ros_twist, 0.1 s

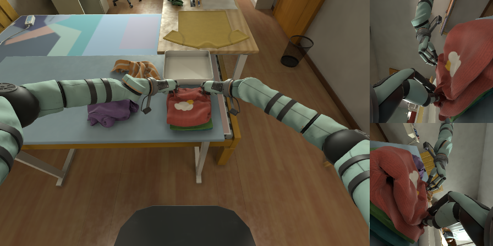R 617 -81 864, 51 23 -83, 21 90 38, 0, tips 13 30 106, 18 42 106, 3 39 106. L 623 45 867, 51 -22 -83, -22 90 -37, 0, tips 13 -31 105, 18 -43 106, 5 -42 106. Base. Head 0 50. Camera 127 0 1371, 55 0 -83, 0 -100 0

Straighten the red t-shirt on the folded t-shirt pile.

right_twist: {linear: {x: 0.000, y: 0.000, z: 0.000}, angular: {x: 0.00, y: 0.00, z: 0.00}}
right_gripper: {position: 0.000}
right_thumb: {thumb_x: -0.012, thumb_y: -0.092, thumb_z: 0.053}
right_index: {index_x: 0.014, index_y: 0.097, index_z: 0.054}
right_middle: {middle_x: -0.006, middle_y: 0.071, middle_z: 0.025}
left_twist: {linear: {x: 0.000, y: 0.000, z: 0.000}, angular: {x: 0.00, y: 0.00, z: 0.00}}
left_gripper: {position: 0.000}
left_thumb: {thumb_x: -0.014, thumb_y: 0.090, thumb_z: 0.050}
left_index: {index_x: 0.010, index_y: -0.086, index_z: 0.045}
left_middle: {middle_x: -0.005, middle_y: -0.063, middle_z: 0.029}
cmd_vel: {linear: {x: 0.000, y: 0.000}, angular: {z: 0.00}}
head: {pan: 0.00, tilt: 0.00}
